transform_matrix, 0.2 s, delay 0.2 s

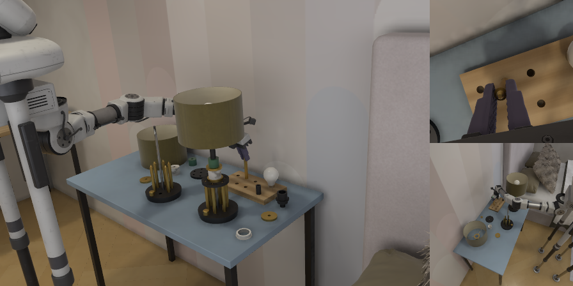R 950 -140 121, 33 -5 -94, -16 -99 0, 13. Base. Camera -259 -1215 802, 65 67 -35, 69 -72 -8
matrix: 0.932 -0.157 0.327 0.950 -0.150 -0.988 -0.049 -0.140 0.330 -0.003 -0.944 0.121; gripper: 0.013
base: 0.000 0.000 0.000

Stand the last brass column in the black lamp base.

matrix: 0.931 -0.166 0.326 0.943 -0.158 -0.986 -0.051 -0.127 0.330 -0.004 -0.944 0.154; gripper: 0.000
